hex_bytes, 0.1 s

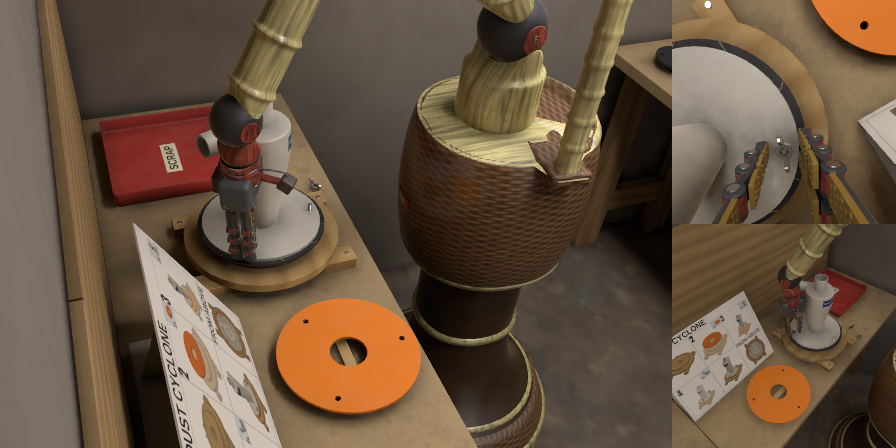R -120 894 981, 2 100 9, -19 9 -98, 31. Camera 992, 3 65 76, 100 -5 0

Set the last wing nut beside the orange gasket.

800800800800800800FFF
